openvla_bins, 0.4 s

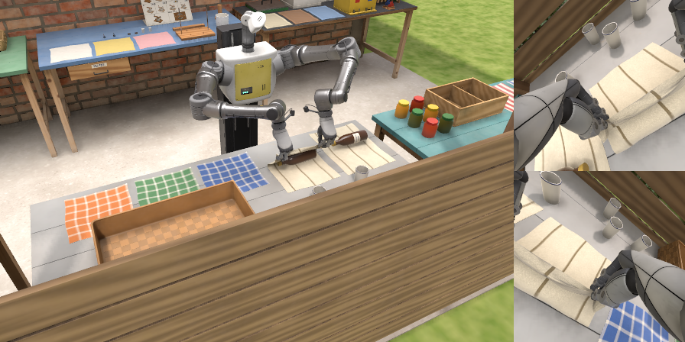R 119 -70 1843, -12 59 80, 40 76 -51, 0, tips 17 43 135, 26 56 136, 6 57 136, -11 51 132. L 310 -126 1913, -12 59 80, -41 -76 50, 0, tips 17 -42 133, 26 -53 135, 9 -52 136, -11 -51 132. Base. Camera 1188, 0 -78 -62

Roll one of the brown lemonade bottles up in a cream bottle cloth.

135 147 122 138 125 131 0 128 128 128 128 128 128 128 128 128 128 128 128 135 147 122 138 124 131 0 128 128 128 128 128 128 128 128 128 128 128 128 128 128 128
